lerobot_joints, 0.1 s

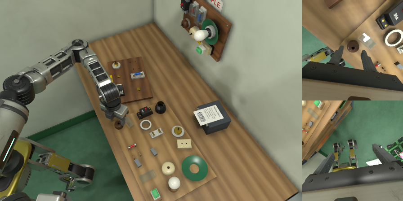R joints 149 44 -116 105 -47 98 -126, 352 -197 331, 0 0 -100, 0 -100 0, 110. L joints 73 65 -76 121 -97 92 122, 370 260 60, 0 0 -100, 92 -39 0, 51. Torso joints 345. Base. Camera 576 -224 933, -6 57 -82, 100 9 -1
{"right_j1.pos": 149.0, "right_j2.pos": 44.3, "right_j3.pos": -116.5, "right_j4.pos": 105.2, "right_j5.pos": -47.2, "right_j6.pos": 97.7, "right_j7.pos": -126.0, "right_grip.pos": 100, "left_j1.pos": 72.6, "left_j2.pos": 65.0, "left_j3.pos": -76.0, "left_j4.pos": 120.8, "left_j5.pos": -97.2, "left_j6.pos": 92.3, "left_j7.pos": 121.6, "left_grip.pos": 46, "t1.pos": 345.2, "forward.pos": 0.0, "left.pos": 0.0, "turn_left.pos": 0.0}

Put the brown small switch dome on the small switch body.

{"right_j1.pos": 149.0, "right_j2.pos": 44.3, "right_j3.pos": -116.5, "right_j4.pos": 105.2, "right_j5.pos": -47.2, "right_j6.pos": 97.7, "right_j7.pos": -126.0, "right_grip.pos": 100, "left_j1.pos": 72.2, "left_j2.pos": 65.2, "left_j3.pos": -76.1, "left_j4.pos": 120.8, "left_j5.pos": -97.5, "left_j6.pos": 91.5, "left_j7.pos": 121.4, "left_grip.pos": 46, "t1.pos": 345.2, "forward.pos": 0.0, "left.pos": 0.1, "turn_left.pos": 0.0}
